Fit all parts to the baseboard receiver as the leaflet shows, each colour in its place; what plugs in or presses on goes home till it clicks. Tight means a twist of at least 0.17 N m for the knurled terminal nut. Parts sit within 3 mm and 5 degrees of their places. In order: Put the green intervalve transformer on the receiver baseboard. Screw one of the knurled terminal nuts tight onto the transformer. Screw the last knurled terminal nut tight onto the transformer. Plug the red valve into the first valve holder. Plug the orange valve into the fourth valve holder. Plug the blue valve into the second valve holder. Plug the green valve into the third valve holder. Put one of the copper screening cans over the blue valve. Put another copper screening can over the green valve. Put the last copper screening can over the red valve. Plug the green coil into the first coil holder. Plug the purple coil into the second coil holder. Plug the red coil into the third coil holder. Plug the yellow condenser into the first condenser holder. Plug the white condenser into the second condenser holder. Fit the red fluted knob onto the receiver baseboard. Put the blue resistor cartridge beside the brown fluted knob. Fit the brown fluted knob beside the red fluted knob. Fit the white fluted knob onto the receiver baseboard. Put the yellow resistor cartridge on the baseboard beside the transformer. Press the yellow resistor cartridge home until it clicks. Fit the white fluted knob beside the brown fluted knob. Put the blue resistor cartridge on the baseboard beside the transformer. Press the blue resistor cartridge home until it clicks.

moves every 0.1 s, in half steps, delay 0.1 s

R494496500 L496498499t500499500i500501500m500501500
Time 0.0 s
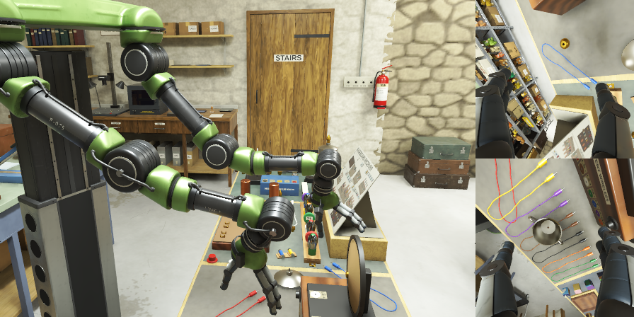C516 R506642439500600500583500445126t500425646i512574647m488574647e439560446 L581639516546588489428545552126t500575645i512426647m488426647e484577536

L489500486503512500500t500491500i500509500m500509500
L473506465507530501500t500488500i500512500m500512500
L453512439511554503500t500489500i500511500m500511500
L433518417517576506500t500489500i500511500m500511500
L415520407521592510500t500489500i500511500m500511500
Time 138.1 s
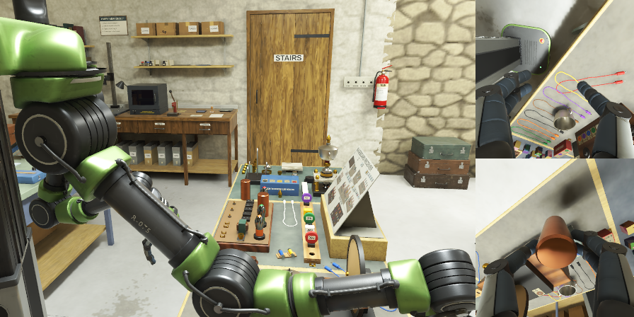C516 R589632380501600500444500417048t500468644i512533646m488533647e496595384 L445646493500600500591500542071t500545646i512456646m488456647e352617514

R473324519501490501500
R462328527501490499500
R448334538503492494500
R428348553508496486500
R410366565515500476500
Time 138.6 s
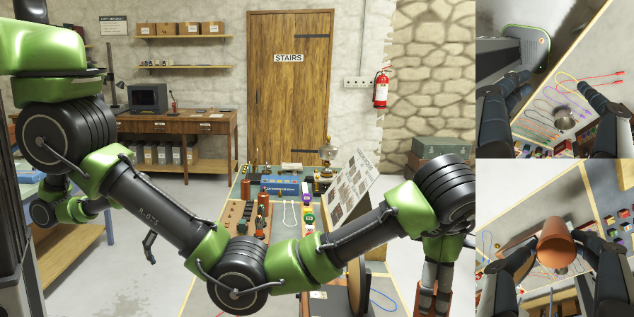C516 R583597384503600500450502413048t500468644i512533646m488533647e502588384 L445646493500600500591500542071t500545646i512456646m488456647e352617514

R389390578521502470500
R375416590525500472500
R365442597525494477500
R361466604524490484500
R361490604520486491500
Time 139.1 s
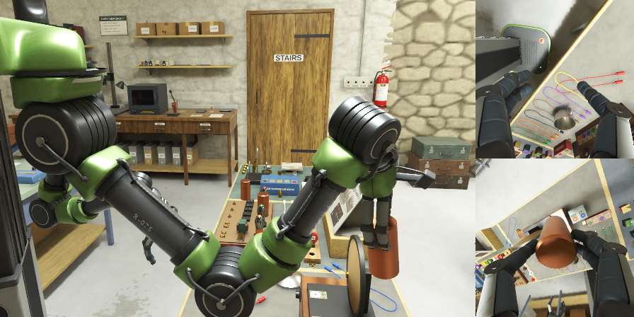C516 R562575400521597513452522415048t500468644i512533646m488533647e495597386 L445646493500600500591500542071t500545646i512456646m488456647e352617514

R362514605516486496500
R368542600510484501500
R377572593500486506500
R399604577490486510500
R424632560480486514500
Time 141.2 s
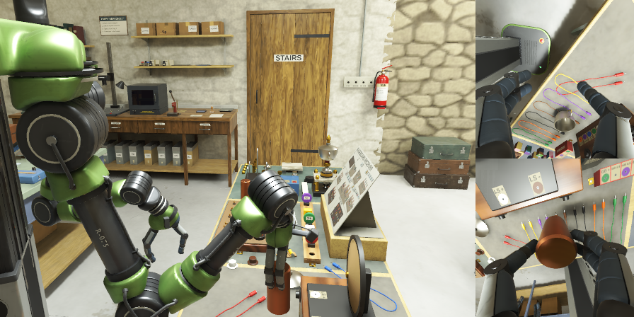C516 R522621430502600501470501405048t500468644i512533646m488533647e451621406 L444646497500600500592500540071t500545646i512456646m488456647e351617520

B499540476
B499545473
B499550470
B499555466
B499559464
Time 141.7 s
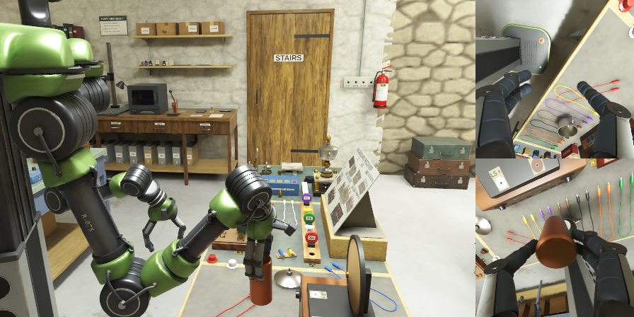C516 R513620437502600501463501407048t500468644i512533646m488533647e439621421 L440646510500600500595500532071t500545646i512456646m488456647e350617543

B500562462
B500565461
B500568459
B499570457
B499572456
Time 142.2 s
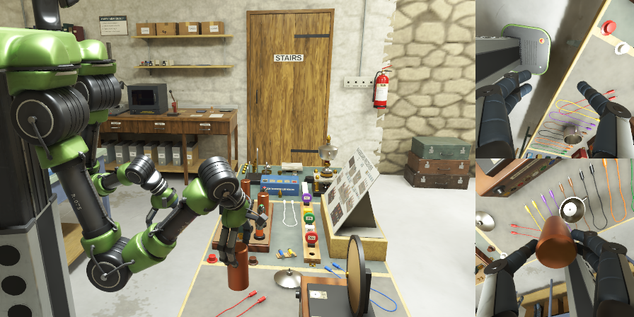C516 R500620451502600500450501413048t500468644i512533646m488533647e423621445 L437646532500600500598500519071t500545646i512456646m488456647e352617578

B499573456
B500573456
B500573456
B500572456
B499570457
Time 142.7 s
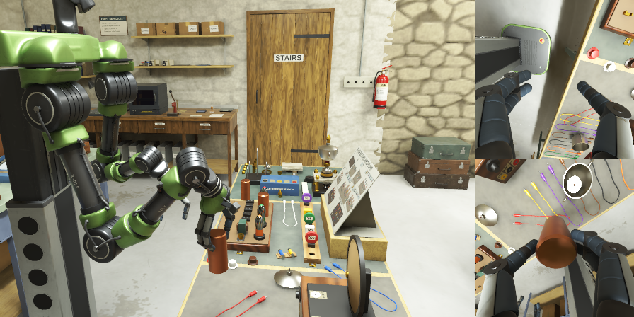C516 R484620471502600500436501423048t500468644i512533646m488533647e410621475 L438646562500600500600500501071t500545646i512456646m488456647e361617619

B499568458
B499566460
B500563462
B500559464
B499555466
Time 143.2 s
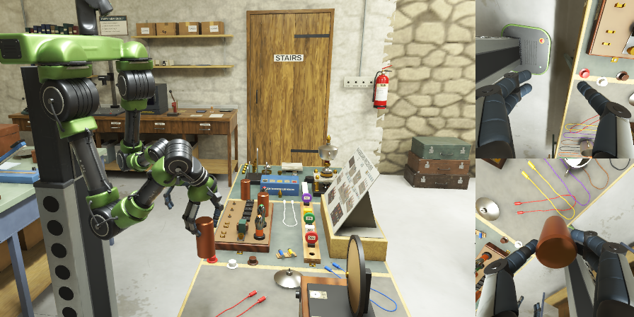C516 R476620488502600499426501433048t500468644i512533646m488533647e402621505 L442646585500600500599500488071t500545646i512456646m488456647e375617654

B499551469
B499546472
B499540476
B499534479
B499529482
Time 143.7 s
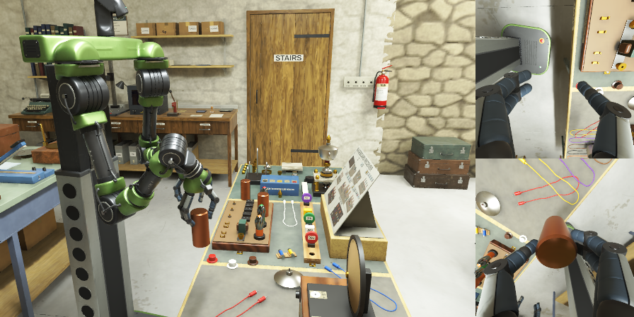C516 R470620503502600499419501442048t500468644i512533646m488533647e399621528 L448646603500600500597500476071t500545646i512456646m488456647e389617678

B499523486
B499517490
B500510494
B500505498
B501505500
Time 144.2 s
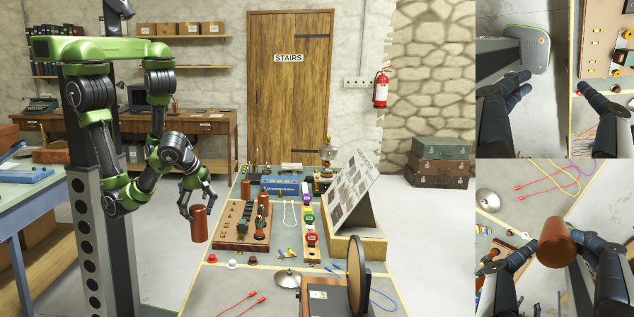C516 R468620510502600499415501447048t500468644i512533646m488533647e398621537 L451646612500600500596500471071t500545646i512456646m488456647e396617688

B502511500
B503521500
B504530500
B505538500
B507544500
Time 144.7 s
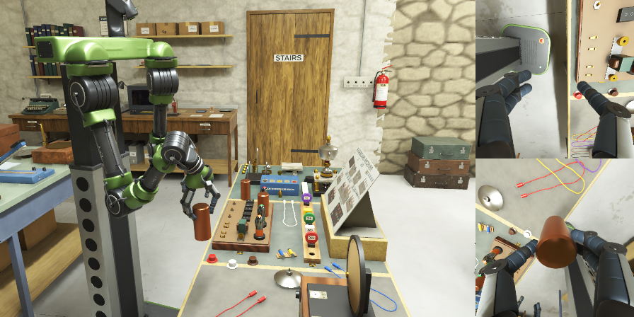C516 R471621516502600500415502447048t500468644i512533646m488533647e402621545 L455646617500600501596500471071t500545646i512456646m488456647e399617696

B507551500
B508556500
B509560500
B510564500
B510567500
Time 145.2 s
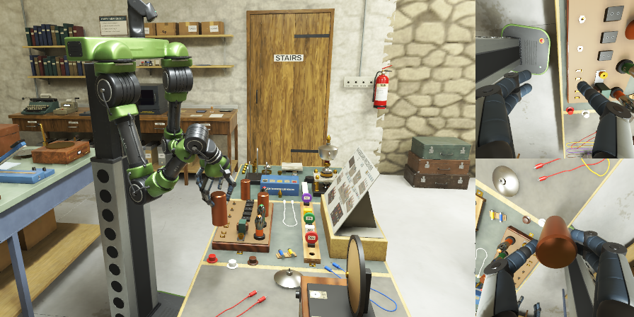C516 R484620541502600499415501447048t500468644i512533646m488533647e414621569 L468646642500600500596500471071t500545646i512456646m488456647e412617720

B510569500
B510570500
B510570500
B510568500
B510566500
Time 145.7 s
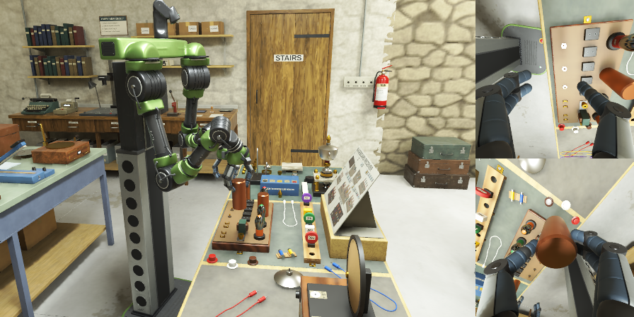C516 R502620574502600499415501447048t500468644i512533646m488533647e431621602 L485646676500600500596500471071t500545646i512456646m488456647e429617753

B510562500
B509558500
B508553500
B507547500
B506540500
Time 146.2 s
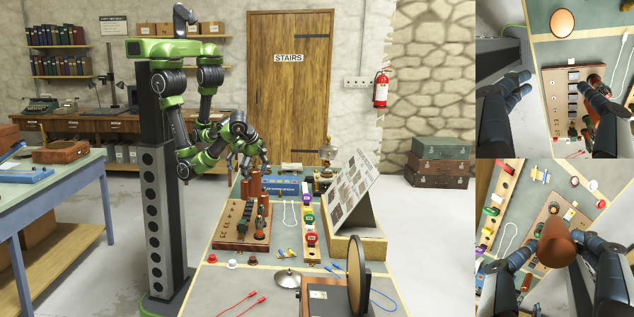C516 R517620603502600499415501447048t500468644i512533646m488533647e447621631 L500646705500600500596500471071t500545646i512456646m488456647e444617782

B504532500
B503525500
B502516500
B502508500
hold
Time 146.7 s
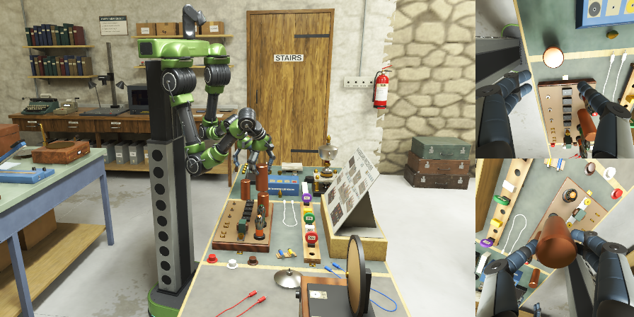C516 R524620617502600499415501447048t500468644i512533646m488533647e454621645 L507646719500600500596500471071t500545646i512456646m488456647e452617796

hold
hold
hold
hold
R497530517500512503500 L499534518
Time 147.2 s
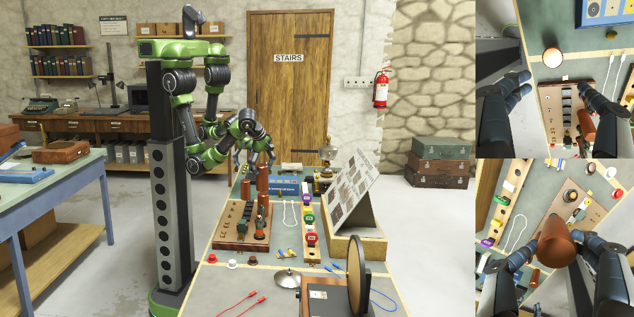C516 R524620617502600499415501447048t500468644i512533646m488533647e454621645 L507646719500600500596500471071t500545646i512456646m488456647e452617796

R497564528500524503500 L497568528
R495594534500528506500 L496596533
R493600530500524503500 L497600528499500499500
R494574520500514503500t500517497i500484496m500483496 L496574518
R497540508500508500500 L499542510
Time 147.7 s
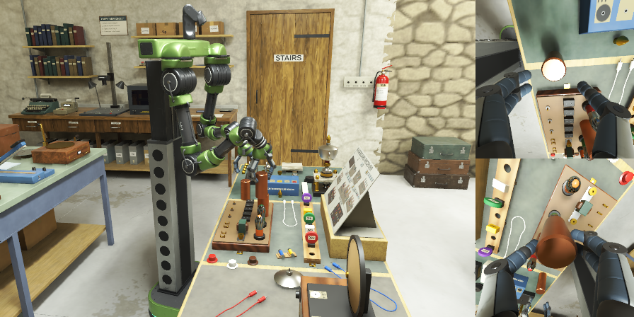C516 R524633622499600499409499458048t500468644i512533646m488533647e446623652 L508659723500600500596500471071t500545646i512456646m488456647e447614802

R499514501
hold
hold
Rt500519496i500485496m500485497
hold
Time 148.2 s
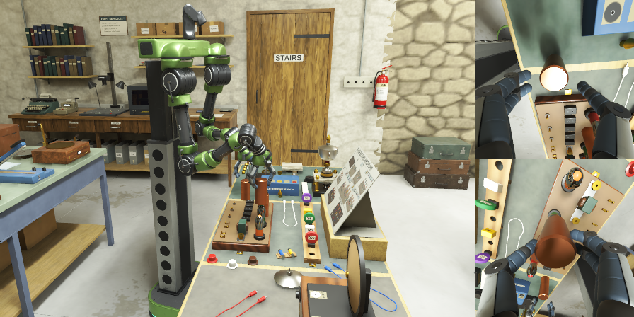C516 R524638623499600500408499461048t500467645i512532646m488532646e443624654 L508664724500600500596500471071t500545646i512456646m488456647e445613803

hold
hold
R499518499501500499500
R499542496
R499570496501500496500
R497586497
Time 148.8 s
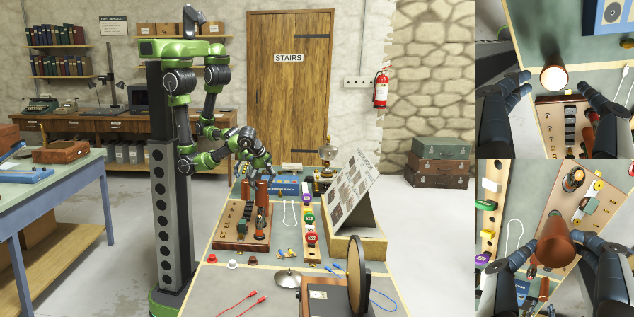C516 R524642623500600500408500461048t500467645i512532646m488533646e442624655 L508664724500600500596500471071t500545646i512456646m488456647e445613803

R497594500
R497590500500500500500
R497576500
R497558500
R499546501
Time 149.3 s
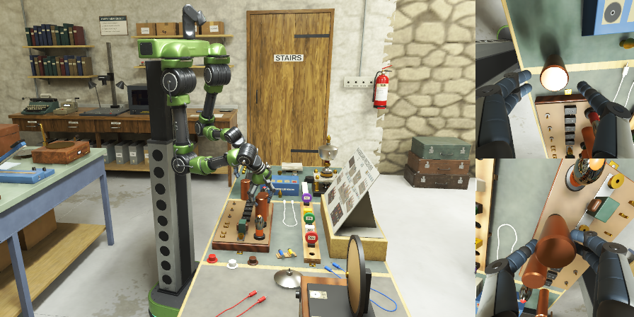C516 R524659622500600501408501461048t500467645i512532646m488533646e436625658 L508664725500600500596500471071t500545646i512456646m488456647e445613803

R499538501
R499526501
hold
hold
hold
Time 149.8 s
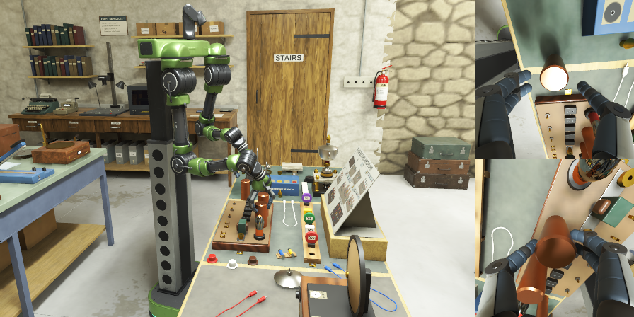C516 R524666622500600500408501461048t500467645i512532646m488533646e434625659 L508664725500600500596500471071t500545646i512456646m488456647e445613803

R497502500t500510498i500492498m500492498 L499516499
Rt500501500i500500501m500499500 L497532497t500496500i500504500m500504500
Rt500498500i500501500m500502500 L497544497i500505500m500505500
R499494501t500497500i500503500m500503500 L497544500t500495500i500505500m500505500
R499470501t500497500i500503500m500504500 L499544501t500498500i500502500m500501500
R500440500t500503500i500498500m500498500 L499540501t500493499i500506500m500505500
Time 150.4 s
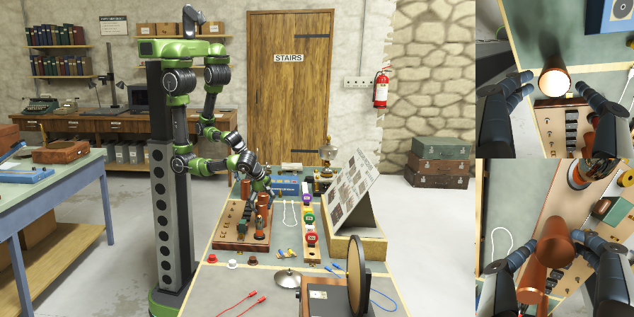C516 R524666622500600501408501461053t500465645i512534646m488535646e434625659 L507670724500600500596500471064t500541646i512460646m488460647e446613803

R506428500t500511498i500492499m500492499 L497530500t500493500i500507500m500507500
R517434503500496500500t500518496i500486498m500485498 L497518500t500498500i500501500m500502500
R545450508500482500500t500519495i500485497m500484497 Lt500491499i500507499m500507499
R576464511500466500500t500494501i500504501m500503501 Lt500484496i500513498m500513498
R612480515500446500500 L500500500t500479494i500517497m500517497
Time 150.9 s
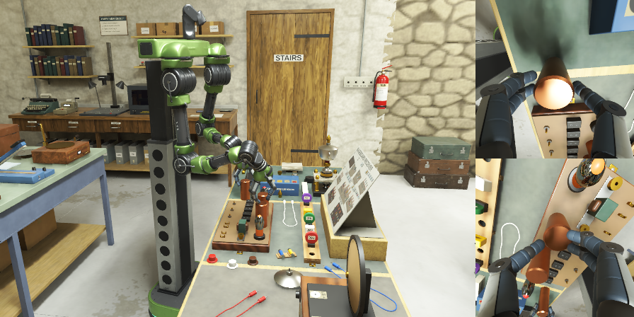C516 R527655623500600500409501459028t500479642i512524645m488524645e439624656 L507676724500600500596500471053t500535646i512465646m488465647e446613803

R636492519500428500500 L500496500
R647504522500414500500 L500478500t500481495i500516497m500517497
R650512522500408500500 L501454499
R642524522501410499500 L504418490500494500500
R630534519501418499500 L510388476500488500500
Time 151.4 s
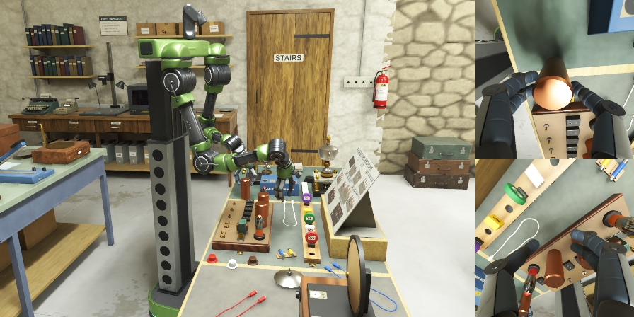C516 R550653626499600500435500424049t500467645i512532647m488532647e466618645 L507674724500600500596500471048t500532644i512467646m488466646e446613803

R610548519501430499500 L521370453500482500500
R592558515500444497500 L531368432501476501500
R562566511500462497500 L542382409500474503500
R538564507 L552398391500472503500
R516544504500490500500 L559418378501472501500
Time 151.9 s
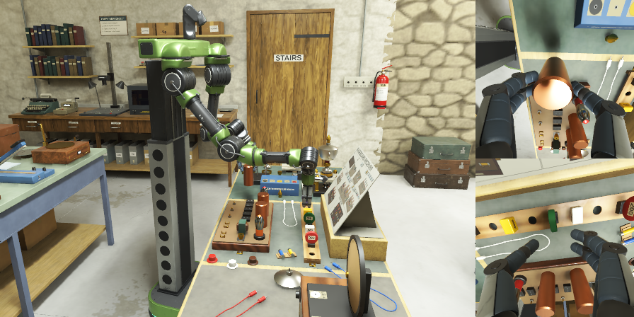C516 R577663630500600500484500401049t500467645i512533647m488532647e492601640 L513649714500600500599500483048t500532645i512467646m488466647e456620789

R504522501 L563434371501472501500
L563454368500476500500
L562470372500480500500
L550492395500486500500
L538508422
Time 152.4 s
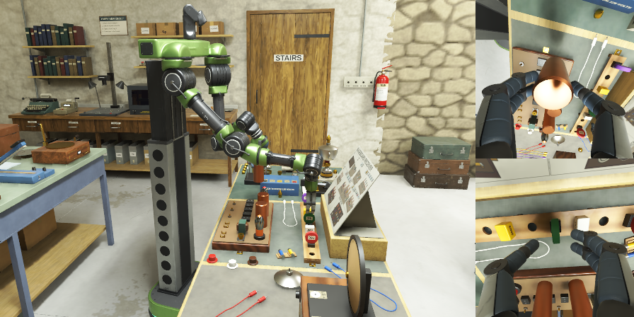C516 R579669630500600500488500401049t500467645i512533647m488532647e496598639 L526637688499600500600501501048t500532645i512467646m488466647e474624754

L522512457
L510508482
hold
hold
L499498501499500499500
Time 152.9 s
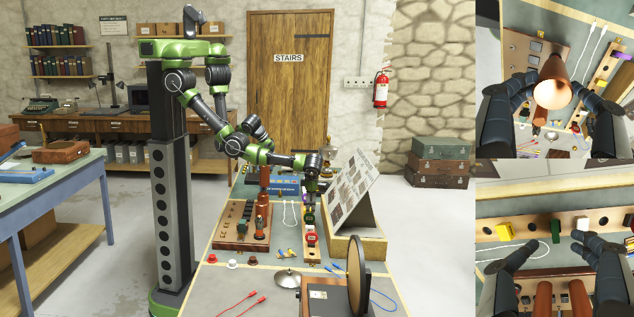C516 R579669630500600500488500401049t500467645i512533647m488532647e496598639 L531638678499600500600501505048t500532645i512467646m488466647e479622745

hold
hold
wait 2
L501520501499500501500
L503544500
L503572500499500504500
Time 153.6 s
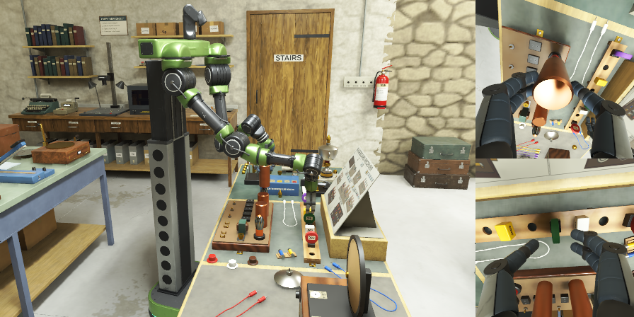C516 R579669630500600500488500401049t500467645i512533647m488532647e496598639 L531640677499600499600501505048t500532645i512467646m488466647e479622745

L501586501
L500592503
L497590503
L497574500499500499500
L496558501
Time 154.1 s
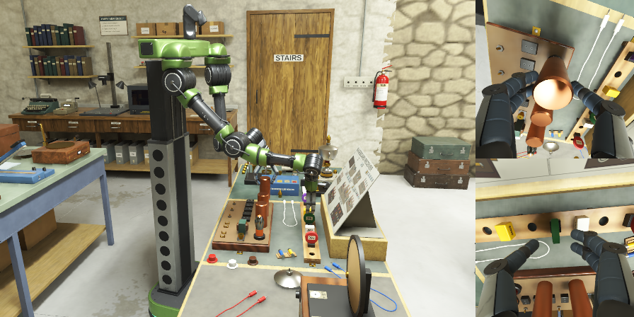C516 R579669630500600500488500401049t500467645i512533647m488532647e496598639 L532657677497600499600503505048t500532645i512467646m488466647e477623750

L499544501
L499538501
L499526501
hold
hold
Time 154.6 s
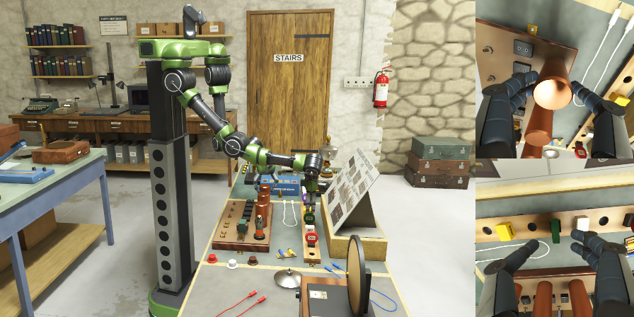C516 R579669630500600500488500401049t500467645i512533647m488532647e496598639 L531666677498600499600503505048t500532644i512467646m488466647e475624752

hold
R499506499t500504500i500495500m500495500 L499504501t500491498i500509498m500509498
R499512499500498500500 Lt500499500i500501500m500501500
R499518499t500504500i500495500m500495500 L499502501t500502500i500499500m500498500
R499520499t500508500i500492500m500492500 L499496501t500503500i500497500m500497500
R499520499499498499500t500503500i500498500m500497500 L499468501t500503500i500496500m500496500
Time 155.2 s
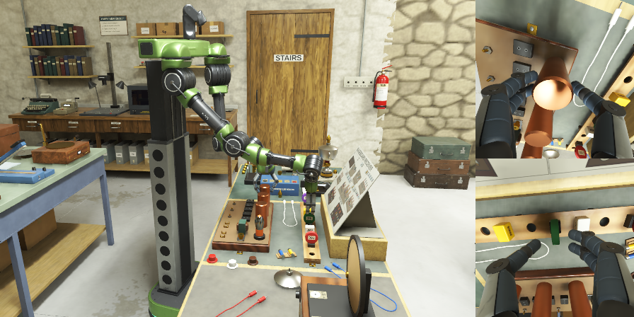C516 R579671630500600500489500401042t500470645i512529647m488528647e497597639 L531666677498600499600502505051t500533645i512466646m488465647e475624753

R497518500t500514496i500489497m500489497 L500436503500498500500t500498501i500502500m500502500
R499516501t500504500i500495500m500495500 L507424504494490500500t500489499i500509499m500509499
R497514503t500503501 L517434508486478503500t500479495i500518497m500518497
R497514503t500500502i500498501m500498501 L533454513473450510500t500473491i500523495m500523495
R497514503t500504499i500497499m500497499 L544472515462424519500t500508502i500496501m500497501
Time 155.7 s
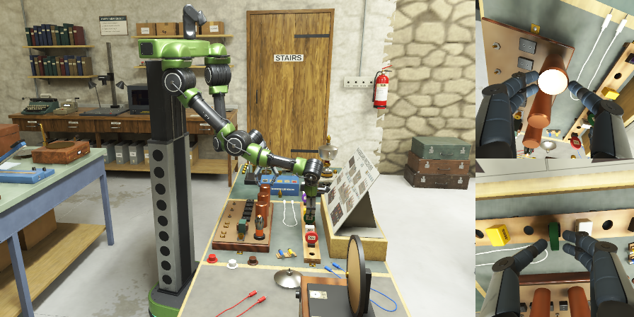C516 R579675629500600500490500401024t500479644i512520646m488520646e498596638 L533656677497600496600503509038t500526644i512471646m488470646e476623751

R499510501t500516494i500487496m500487496 L550484518453406524500
R499506501t500504500i500496500m500496500 L550490518453398527500
R499502501m500498501 L548494520456394527500
R496502501t500503500i500497500m500497500 L545496517459392527500
Rt500518491i500486494m500486494 L544498515461390526500
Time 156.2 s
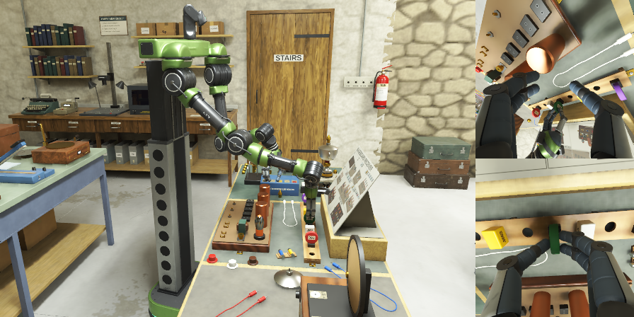C516 R579678629500600500490500401013t500485644i512515646m488514646e499594638 L542652680495593463574528561048t500533646i512468647m488468647e479623752

R496498501t500531482i500475488m500475488 L541500515465394524500
Rt500530482i500475488m500475488 L530500513475424517500
Rt500528484m500475488 L517500508487458510500
Rt500527484i500475488m500475487
hold
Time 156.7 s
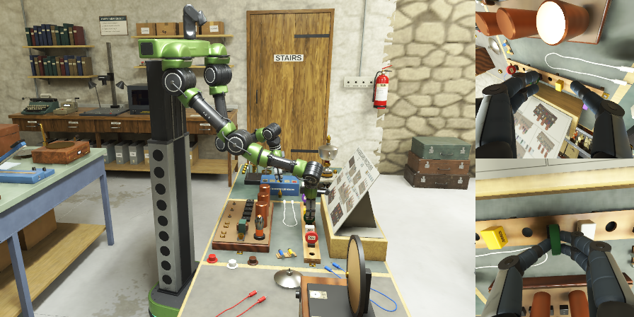C516 R579678629500600499490500401008t500489643i512513645m488513645e499595638 L550652682510583445522552583049t500534646i512467647m488468647e480624754

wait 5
R497496500
hold
hold
R496486501 L511500506487464504500t500494500i500505500m500505500
R497474503 L525502508475428511500
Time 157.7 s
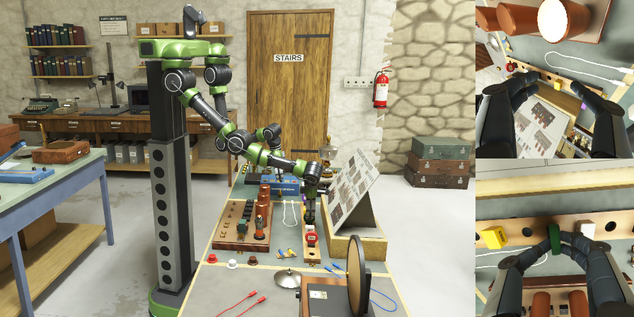C516 R579678629500600500490500401007t500488643i512513645m488513645e499595638 L550652682512583445518553583049t500533646i512467647m488468647e480623754

R497460503 L537504511466400517500i500505500m500505500
R497444503 L541504513466392520500t500494500i500505500m500505500
R492414506 L542504511468388524500i500505500m500505500
R486384511 L542506511470388527500t500498500i500501500m500501500
R473360521 L544506510475388531500t500491497i500507498m500507498
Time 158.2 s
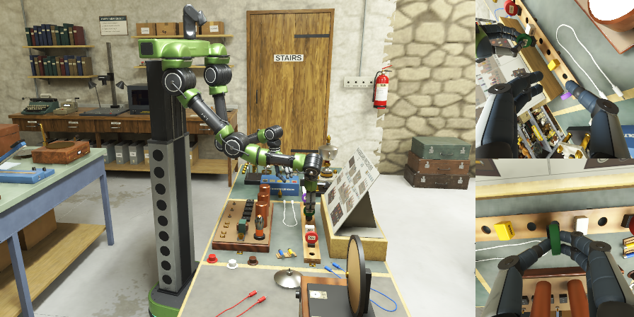C516 R579667630500600499489500401007t500488643i512513645m488513645e495598639 L559653683541574446458567560033t500525646i512475647m488475647e479624756

R461352531497502500500t500526485i500475487 L545506511479388535500t500499500i500502500m500502500
R445358544499506496500 L547506510483388540500
R435370554499510490500 L547508510486388542500
R420386567503516483500 L548510508486388542500t500502500
R407400577504518479500 L548512508483390543500
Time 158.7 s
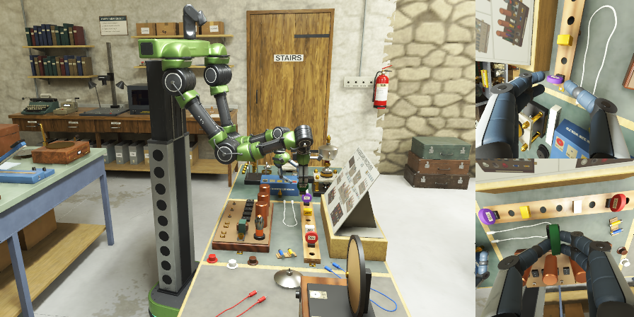C516 R570639637504600498486499401008t500488643i512513645m488513645e486606644 L569655686553581476416554498029t500523646i512477646m488477647e486622751

R393418588507516479500 L545514508480390543500
R383434598508512483500 L544516510478390543500
R377456604 L544518510476390541500
R375478607506502497500 L545522511475392543500
R375506607500498506500 L542528511473392547500
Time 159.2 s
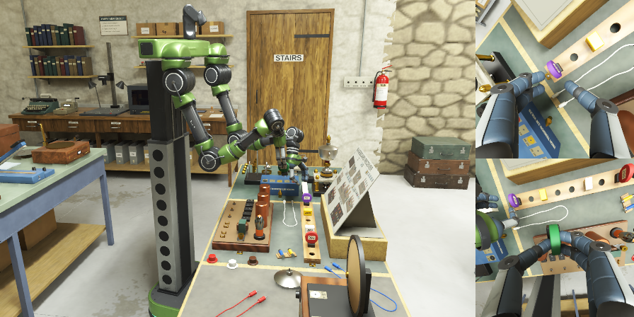C516 R548624656517599501477505403007t500488643i512513645m488513645e467618652 L579659688535594499434524429030t500524645i512477647m488477647e498618746

R377528607497494511500 L541534510473398547500
R385554602492488520500 L535544510483416545500
R393576597487486524500 L527552507492440540500
R406602584485484524500 L516540504499468527500
R420620570485488521500 L508522503500486514500
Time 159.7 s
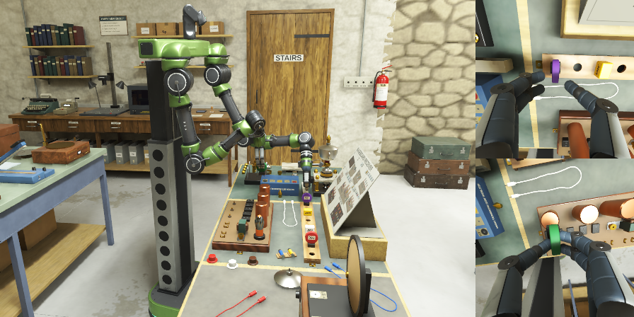C516 R524633677507600497483498402007t500488643i512513645m488513645e447624659 L586668689503600500484500401030t500524645i512477647m488477647e508614745

R437634553489492514500t500526486m500474486
R452636537 L497500500
R468620521
R480596511
R492558506
